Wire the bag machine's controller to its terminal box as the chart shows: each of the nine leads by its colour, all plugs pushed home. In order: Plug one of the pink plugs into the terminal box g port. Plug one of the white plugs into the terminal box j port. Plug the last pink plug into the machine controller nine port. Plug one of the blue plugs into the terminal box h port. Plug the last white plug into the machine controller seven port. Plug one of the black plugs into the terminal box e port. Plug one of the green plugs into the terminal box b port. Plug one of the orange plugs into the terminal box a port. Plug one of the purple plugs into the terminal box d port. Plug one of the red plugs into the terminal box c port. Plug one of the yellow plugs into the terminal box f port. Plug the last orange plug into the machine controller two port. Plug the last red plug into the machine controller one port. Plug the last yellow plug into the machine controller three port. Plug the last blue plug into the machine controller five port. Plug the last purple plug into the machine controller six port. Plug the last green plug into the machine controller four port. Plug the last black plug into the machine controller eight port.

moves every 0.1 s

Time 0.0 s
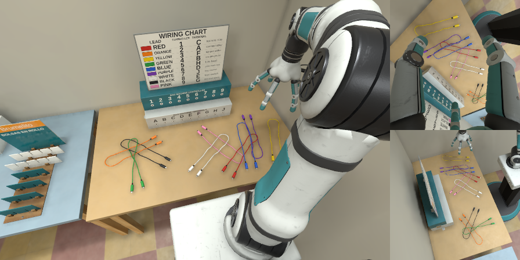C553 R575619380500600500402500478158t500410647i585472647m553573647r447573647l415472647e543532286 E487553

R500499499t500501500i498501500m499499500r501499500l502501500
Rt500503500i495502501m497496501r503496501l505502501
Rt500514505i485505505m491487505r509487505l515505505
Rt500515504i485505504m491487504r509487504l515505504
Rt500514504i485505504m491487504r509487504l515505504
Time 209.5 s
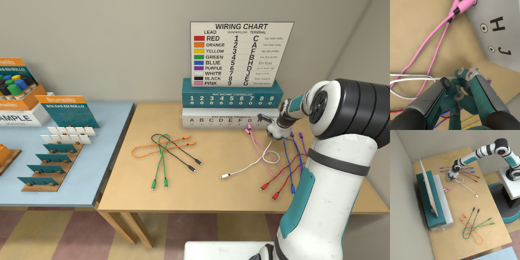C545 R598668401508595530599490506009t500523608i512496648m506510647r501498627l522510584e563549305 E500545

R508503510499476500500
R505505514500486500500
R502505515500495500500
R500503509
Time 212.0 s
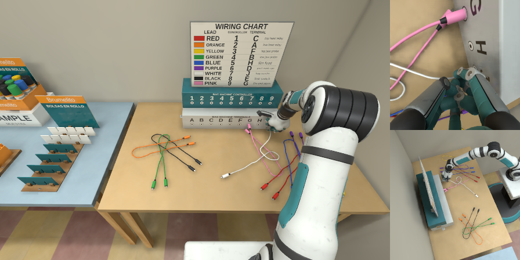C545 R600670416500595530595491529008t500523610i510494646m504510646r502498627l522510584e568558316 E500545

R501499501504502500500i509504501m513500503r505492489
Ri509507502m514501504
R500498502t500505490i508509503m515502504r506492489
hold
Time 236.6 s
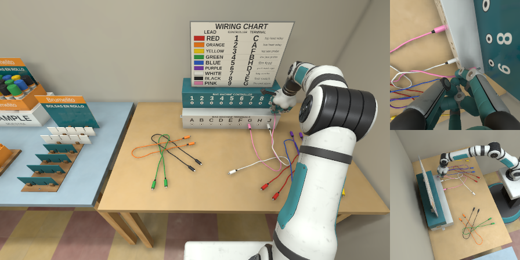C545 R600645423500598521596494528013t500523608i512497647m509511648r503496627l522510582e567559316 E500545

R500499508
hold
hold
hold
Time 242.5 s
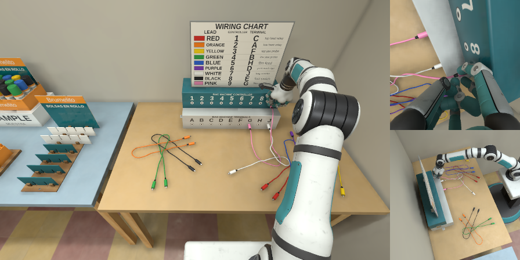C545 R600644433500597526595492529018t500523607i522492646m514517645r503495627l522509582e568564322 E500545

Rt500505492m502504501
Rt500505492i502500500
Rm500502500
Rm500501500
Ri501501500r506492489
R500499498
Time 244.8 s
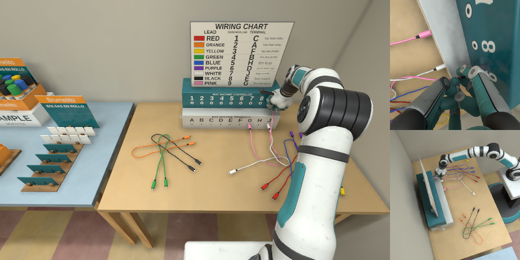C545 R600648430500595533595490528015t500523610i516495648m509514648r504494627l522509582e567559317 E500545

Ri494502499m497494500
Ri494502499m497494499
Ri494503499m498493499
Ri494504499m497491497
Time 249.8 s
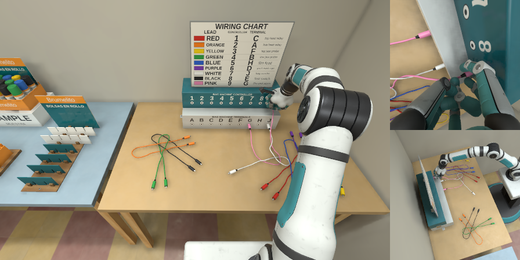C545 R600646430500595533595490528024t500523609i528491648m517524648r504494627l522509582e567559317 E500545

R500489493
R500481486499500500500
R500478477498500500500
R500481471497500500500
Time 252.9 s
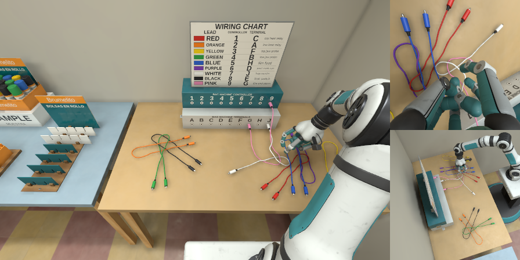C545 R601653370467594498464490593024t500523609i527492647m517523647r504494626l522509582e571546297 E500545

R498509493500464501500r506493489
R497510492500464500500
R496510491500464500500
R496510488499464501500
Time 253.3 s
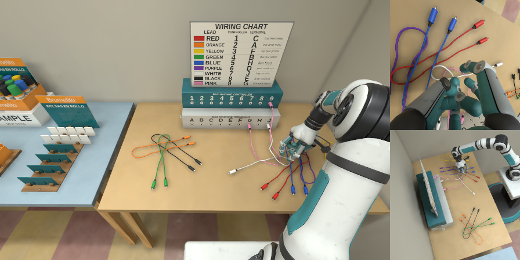C545 R600657366472594480421489560024t500524608i527492647m517523647r504494627l522509582e572549302 E500545

R496511484499466501500
R496512479499468500500
R495512475500473500500
R496511474500479500500
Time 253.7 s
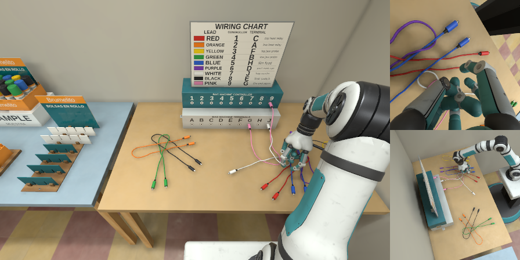C545 R599663358484594469402489517024t500523609i527492647m517523647r504494626l522509582e569548302 E500545

R497508479499485500500
R498505485499489500500
R499502492500494500500
hold
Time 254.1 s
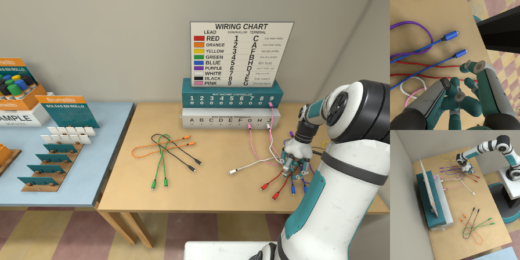C545 R598666351489593466401489500024t500524608i527492647m517523647r504494627l522509582e567547300 E500545

hold
hold
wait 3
Ri493502500m496494500
hold
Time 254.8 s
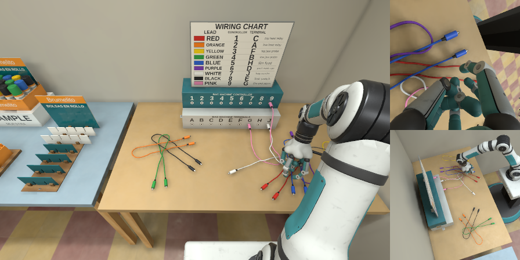C545 R598666351489593466401489500022t500524608i525492647m516522647r504494627l522509582e567547300 E500545

Ri493502500m495494500
hold
hold
hold
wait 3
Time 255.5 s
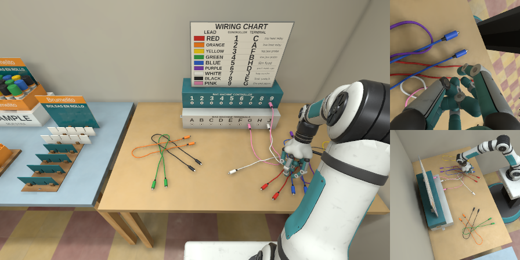C545 R598666351489593466401489500018t500523609i520494647m512517647r504494626l522509581e567547300 E500545

R506507494500503500500
R512515490500505500500
R515520488500506500500
R514521489500506500500
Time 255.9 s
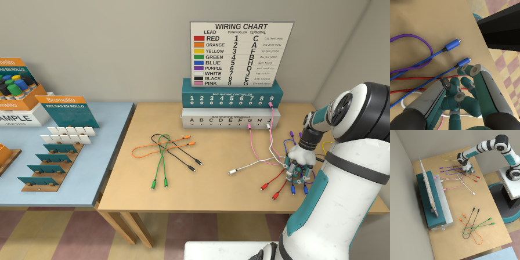C545 R603672347487593466401488507018t500524608i520494647m512517647r504494627l522509582e570548301 E500545

R508518493500504500500
R502514497
R500507498
hold
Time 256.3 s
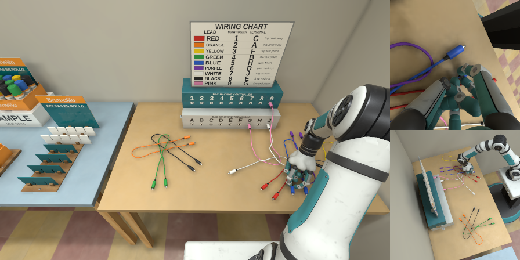C545 R604678346486593467401488509018t500523609i520494647m512517647r504494626l522509582e573551303 E500545

hold
hold
Ri494502500m497494500
hold
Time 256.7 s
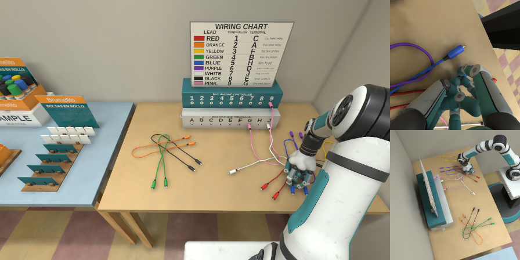C545 R604678346486593467401488509017t500524608i518494647m511515647r504494627l522509582e573551303 E500545

Ri494502500m496494500
Ri494502500m496494499
Ri494502499m496494499
R500500500i494503499m496492498
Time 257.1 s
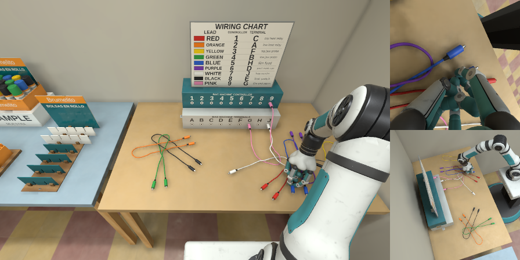C545 R604678346486593467401488509014t500524609i512495648m507512648r504494627l522509582e573551303 E500545

Ri493505498m496491496
Ri493506497m496490494
Ri493508495m499492496
Rt500504492i498507497m502495497
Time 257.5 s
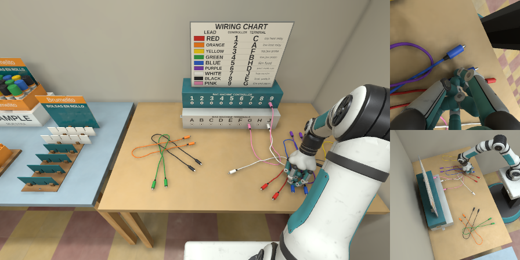C545 R604677346486593466401488509011t500524607i510495648m505509647r504494627l522510582e573551303 E500545

Rt500504492i503507498m505497499
Ri506507499m508498499
Ri506507499m508498499
Rt500504493i503507498
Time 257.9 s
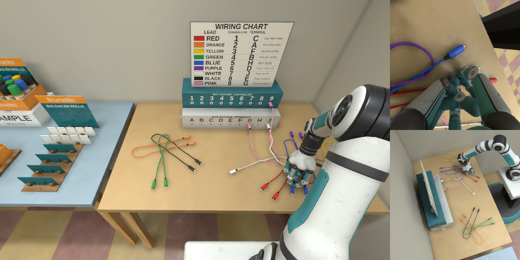C545 R604678346486593467401488509015t500523608i517497648m511512647r504494627l523509582e573551303 E500545

hold
R500500499
hold
hold
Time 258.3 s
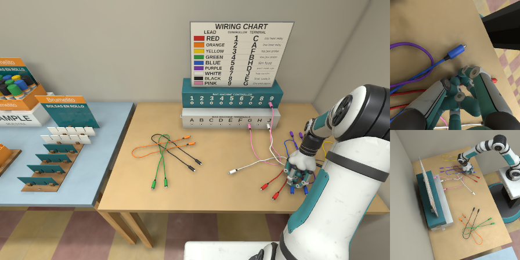C545 R604678346486593467401488509016t500524607i519498647m512513647r504494627l522510582e573551303 E500545

R500499499
R500497499
R500495499
R500492499
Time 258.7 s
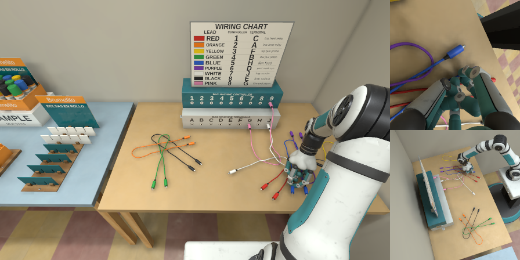C545 R604677346486593467401489509016t500524608i519498647m512513647r504494627l522510582e573550303 E500545

R500489499
R500487499
R499486499
R500489499
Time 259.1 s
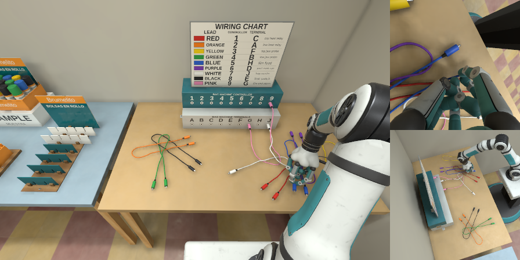C545 R604671346486593467401489509016t500523609i519498647m512513647r504494627l523509582e572548300 E500545

R500493499
hold
hold
hold
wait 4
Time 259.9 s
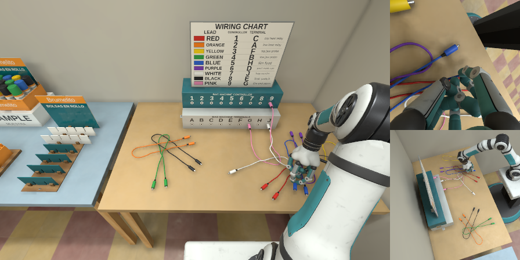C545 R604670346486593467401489509016t500523608i519498647m512513647r504494627l522509582e571548300 E500545

R491499494500502500500
R481500488500505500500
R474500484500510500500
R470500485500514500500
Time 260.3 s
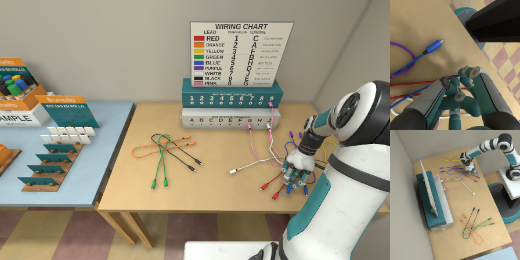C545 R596671341483593468403489520016t500523608i519498647m512513647r504494626l522509582e568545296 E500545

R469500492500518500500
R471499499500521500500
R475499504500523500500
R478499507500524501500
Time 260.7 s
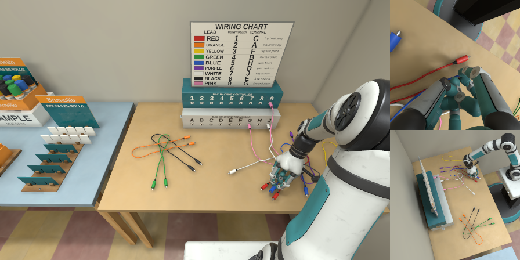C545 R583671342474593475414490550016t500524608i519498647m512513647r504494627l522509582e564542293 E500545

R482499508501526501500
R487498508500528500500
R491498509500529500500
R493498508501530501500
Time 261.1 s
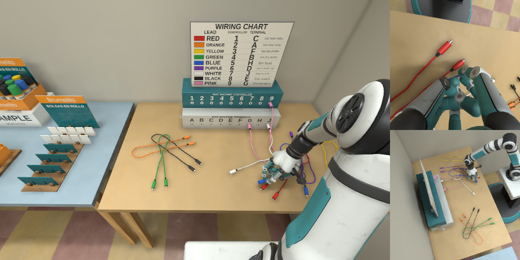C545 R577670347466593488443489582017t500523609i519498647m512513647r504493626l523509581e563541290 E500545

R496498508501530501500
R497498508500530500500
R497499507500530500500
R498498508501530500500
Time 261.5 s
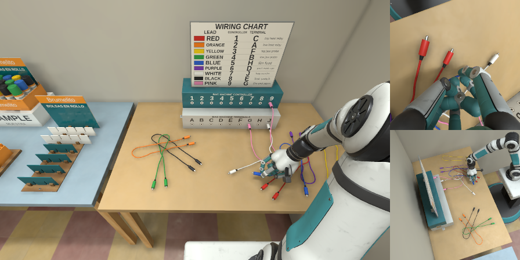C545 R576670351465593505486489598017t500524608i519498647m513513647r504494627l522509582e562539286 E500545

R500498508501530500500
R500498509500530500500
R500498510500530500500
R501498510500529500500
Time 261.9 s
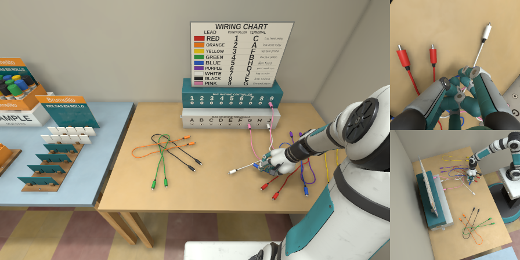C545 R576669356471594520531489594017t500523609i519498647m513513647r504494626l523509581e560538283 E500545

R502497511501529500500
R501498513501529500500
R502498516500528500500
R503497518500527500500
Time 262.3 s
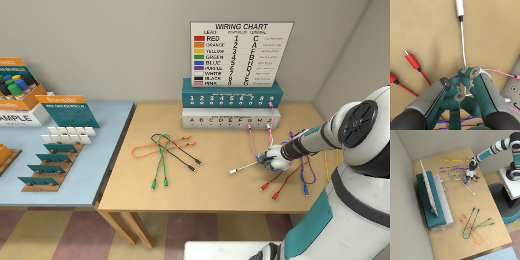C545 R577669363482594530568489573017t500523607i519498647m513513647r504494627l522509582e557537281 E500545

R504497521501526500500
R505497524501525500500
R506498528500522500500
R507498531500520500500
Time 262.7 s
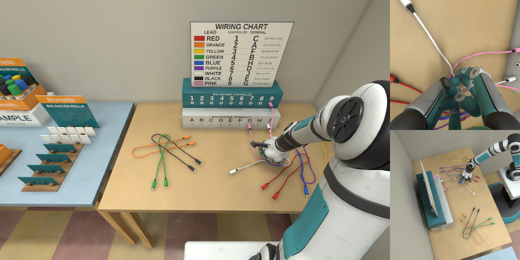C545 R580668375494594535589489544017t500523609i519498647m513513647r504494626l522509581e557538285 E500545

R508498533498517500500
R509499535496514500500
R510499537495512500500
R510500538495509500500
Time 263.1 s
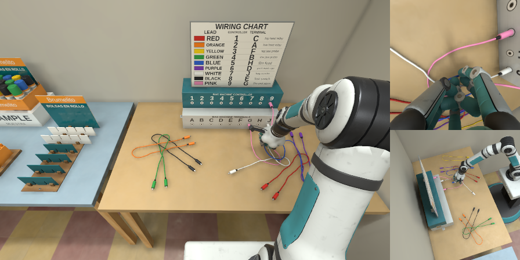C545 R584668391501596529596491526017t500523607i519498647m513513647r504494627l522509582e558543296 E500545

R509501539495504500500
R506503537495501500500
R504504529496499500500
R502503520498498500500
